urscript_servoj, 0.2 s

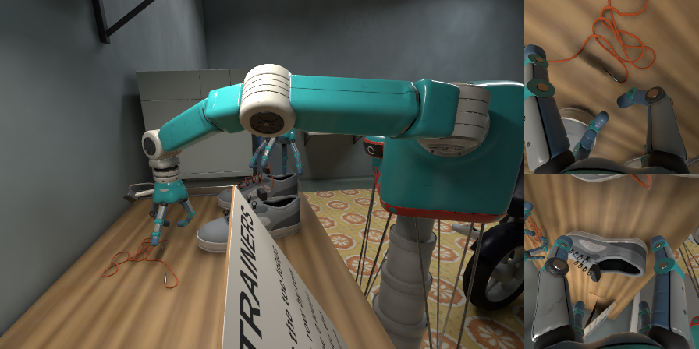R joints 103 16 -77 86 96 -63 -80, 397 150 165, 8 40 -92, -99 15 -2, 126, tips 0 -73 123, 73 0 123, 0 73 123, -73 0 123. L joints 95 41 -118 47 -52 69 27, 614 329 45, 0 1 -100, 98 22 0, 20, tips 0 19 111, 96 0 108, 0 -15 111, -93 0 112. Torso joints 456. Base. Camera 207 803 364, 31 -90 -30, -95 -32 -3
servoj([1.7900, 0.2854, -1.3353, 1.4968, 1.6726, -1.1065, -1.4036]) # right
rq_move(0) # right
set_thumb([0.000, -0.073, 0.123]) # right
set_index([0.073, 0.000, 0.123]) # right
set_middle([0.000, 0.073, 0.123]) # right
set_ring([-0.073, 0.000, 0.123]) # right
servoj([1.6561, 0.7105, -2.0669, 0.8174, -0.9028, 1.1964, 0.4657]) # left
rq_move(214) # left
set_thumb([0.000, 0.019, 0.111]) # left
set_index([0.096, 0.000, 0.108]) # left
set_middle([0.000, -0.015, 0.111]) # left
set_ring([-0.093, 0.000, 0.112]) # left
set_torso([0.456])
set_base([0.000, 0.000, 0.0000])

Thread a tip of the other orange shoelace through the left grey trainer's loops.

servoj([1.7895, 0.2874, -1.3359, 1.5035, 1.6705, -1.1051, -1.3983]) # right
set_thumb([0.000, -0.072, 0.123]) # right
set_index([0.072, 0.000, 0.123]) # right
set_ring([-0.072, 0.000, 0.123]) # right
servoj([1.6575, 0.7118, -2.0670, 0.8190, -0.9029, 1.1966, 0.4662]) # left
rq_move(225) # left
set_thumb([0.000, 0.014, 0.111]) # left
set_index([0.097, 0.000, 0.108]) # left
set_ring([-0.096, 0.000, 0.108]) # left
set_base([0.000, 0.000, 0.0001])
